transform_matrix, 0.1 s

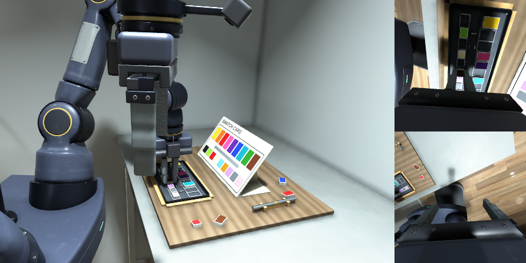R 340 -200 287, 0 0 -100, 0 -100 0, 110. L 327 187 40, 0 0 -100, 94 34 0, 15. Base. Camera 385 -518 406, 2 95 -31, 100 -1 4
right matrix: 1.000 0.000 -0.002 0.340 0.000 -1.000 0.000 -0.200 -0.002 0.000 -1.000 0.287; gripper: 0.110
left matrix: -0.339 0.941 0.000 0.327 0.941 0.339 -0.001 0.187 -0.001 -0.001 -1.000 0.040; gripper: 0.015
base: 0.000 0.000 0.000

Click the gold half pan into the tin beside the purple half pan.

right matrix: 1.000 0.000 -0.002 0.340 0.000 -1.000 -0.001 -0.201 -0.002 0.001 -1.000 0.287
left matrix: -0.338 0.941 0.001 0.327 0.941 0.338 0.000 0.187 -0.001 0.000 -1.000 0.033; gripper: 0.000
